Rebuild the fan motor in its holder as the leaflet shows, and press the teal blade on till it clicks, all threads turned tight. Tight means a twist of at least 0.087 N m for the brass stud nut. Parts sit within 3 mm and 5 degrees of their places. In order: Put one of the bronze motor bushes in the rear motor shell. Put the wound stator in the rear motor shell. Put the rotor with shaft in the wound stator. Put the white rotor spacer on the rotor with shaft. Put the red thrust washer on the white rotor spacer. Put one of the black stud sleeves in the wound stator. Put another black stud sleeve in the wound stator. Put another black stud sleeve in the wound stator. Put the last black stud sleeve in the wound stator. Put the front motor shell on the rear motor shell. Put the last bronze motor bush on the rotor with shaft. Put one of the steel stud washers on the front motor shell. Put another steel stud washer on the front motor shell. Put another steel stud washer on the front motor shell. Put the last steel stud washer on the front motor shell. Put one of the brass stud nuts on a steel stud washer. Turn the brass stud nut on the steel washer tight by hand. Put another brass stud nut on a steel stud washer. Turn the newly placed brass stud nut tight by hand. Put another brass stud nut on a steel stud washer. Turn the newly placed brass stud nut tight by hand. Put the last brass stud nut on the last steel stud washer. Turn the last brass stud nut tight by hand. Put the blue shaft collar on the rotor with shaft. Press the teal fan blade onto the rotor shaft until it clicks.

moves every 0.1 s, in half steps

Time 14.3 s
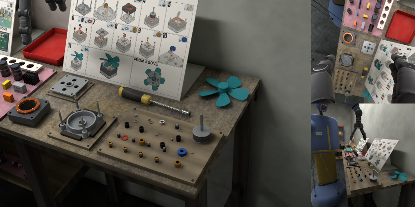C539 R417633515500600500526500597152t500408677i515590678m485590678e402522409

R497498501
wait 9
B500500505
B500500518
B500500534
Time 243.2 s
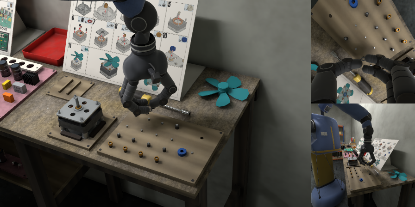C539 R485683478500600500405500470001t500487658i515513660m485509659e437549391

R475440500500488500500e481460492
R453438499500478500500e475452487
R430446498500468500500e474454481
R417464498500462500500e477462480
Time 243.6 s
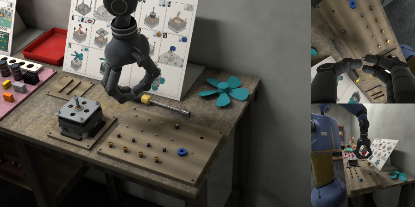C539 R473670478501600500412501452001t500487658i515513660m485509659e431539387

R412478498499460502500e478468481
R411488497499458502500e482474483
R409490496499456502500e484476484
R410490499499458502500e484478487
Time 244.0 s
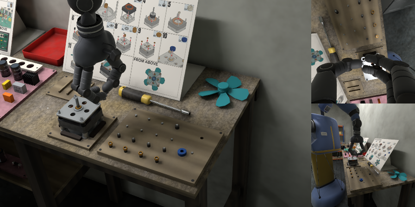C539 R454668476501600500432501427001t500487658i515513660m485509659e426531383

R407492499501458503500e483480489
R410492499501458503500
R413492496499458502500
R420498497499462502500
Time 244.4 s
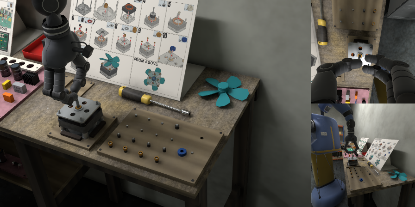C539 R435667475501600500458500409001t500487658i515513660m485509659e423526382

R430502498501468503500
R444510499501474503500e499498502
R457518499499480502500
R470520502499488502500
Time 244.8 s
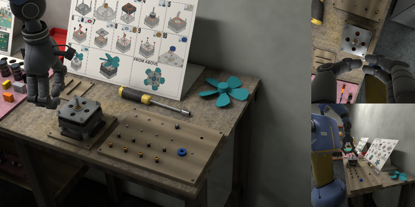C539 R424670474500600500475500403001t500487658i515513660m485509659e422524383

R481520501499492502500
R490516501
R495512502
R496508503
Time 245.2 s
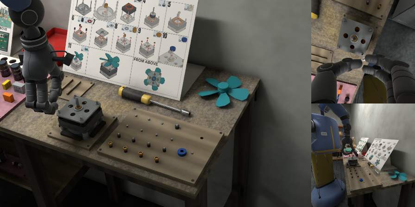C539 R422674474500600500477499403001t500487658i515513660m485509659e424527384

R496506503
hold
R499502502
R499500502501500498500t500501500i500496498
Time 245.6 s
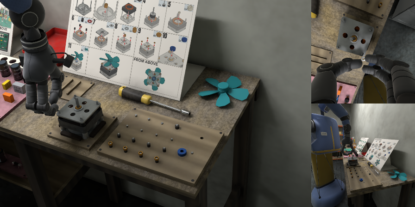C539 R422675474500600500477499403001t500487658i515513660m485509659e425528385

hold
hold
hold
hold
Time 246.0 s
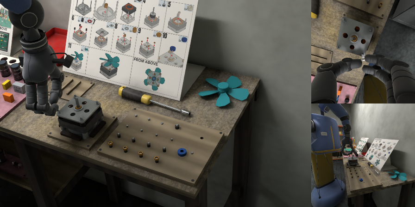C539 R422675475500600500477500403002t500486659i515512660m485509659e425528384

R504500502
R510502503
R508502502
R503504504
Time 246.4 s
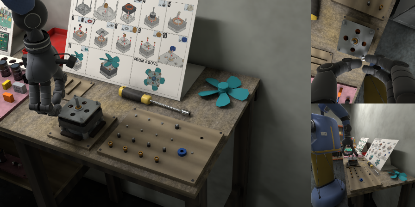C539 R424676475500600500477500403002t500486659i515512660m485509659e425529384

hold
R497502501
hold
hold
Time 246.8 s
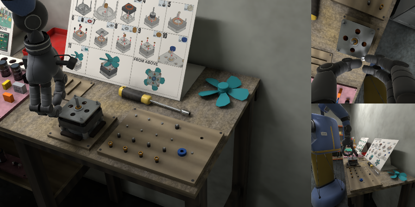C539 R424676475500600500477500403002t500486659i515512660m485509659e425529385

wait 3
R497500501
R497502501
R499502502t500503498
R499502502
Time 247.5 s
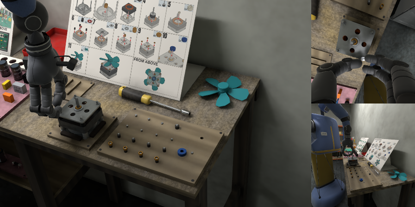C539 R424677475500600500477500403002t500486659i515512660m485509659e426530385

R497502501
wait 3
Rt500501499i500498499
Rt500499500i500499500
Rt500498500i500502500m500502500
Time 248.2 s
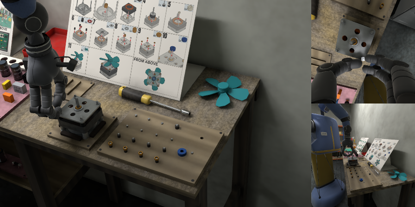C539 R424677475500600500477500403002t500486659i515512660m485509659e426530385

Rt500497500i500503500m500503500
Rt500496500i500504500m500507500
Ri500503500m500506501
hold
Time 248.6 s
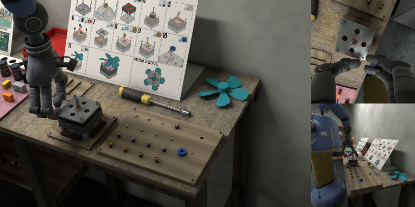C539 R424677475500600500477500403009t500483659i515515660m485513659e426530385

hold
Rm500501501
hold
Rm500501500
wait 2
R500482500
R505466498500498500500t500501500e484480484
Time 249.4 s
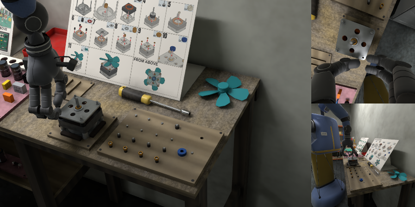C539 R424676474500600500477500403012t500481659i515516660m485516660e425529384

R523458487500494500500e479476472
R544462474500492500500e480484462
R568472459500488500500e485494453
R581484451500484500500e489502453
